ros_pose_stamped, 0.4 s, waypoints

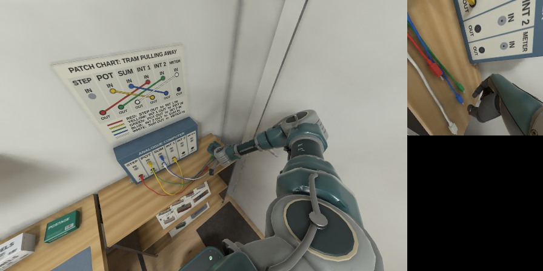R 495 -384 53, 16 -57 -81, 96 28 -1, 9, tips 15 30 124, 15 64 125, 7 43 74, -10 40 66, -21 39 59. Base. Camera 105 -30 736, 59 -38 -71, -54 -84 0
pose: {position: {x: 0.4949, y: -0.3843, z: 0.0528}, orientation: {x: 0.571, y: 0.760, z: -0.189, w: 0.246}}
gripper: {position: 0.0088}
thumb: {thumb_x: 0.0155, thumb_y: 0.0299, thumb_z: 0.1240}
index: {index_x: 0.0151, index_y: 0.0643, index_z: 0.1251}
middle: {middle_x: 0.0066, middle_y: 0.0432, middle_z: 0.0739}
ring: {ring_x: -0.0098, ring_y: 0.0401, ring_z: 0.0658}
little: {little_x: -0.0212, little_y: 0.0388, little_z: 0.0594}
base: {forward: 0.0000, left: 0.0000, turn_left: 0.000}

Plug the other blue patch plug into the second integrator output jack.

pose: {position: {x: 0.4931, y: -0.3852, z: 0.0154}, orientation: {x: 0.584, y: 0.750, z: -0.193, w: 0.243}}
gripper: {position: 0.0085}
thumb: {thumb_x: 0.0156, thumb_y: 0.0301, thumb_z: 0.1240}
index: {index_x: 0.0150, index_y: 0.0641, index_z: 0.1251}
middle: {middle_x: 0.0066, middle_y: 0.0433, middle_z: 0.0742}
ring: {ring_x: -0.0099, ring_y: 0.0402, ring_z: 0.0654}
little: {little_x: -0.0209, little_y: 0.0388, little_z: 0.0594}
base: {forward: 0.0001, left: -0.0001, turn_left: 0.000}
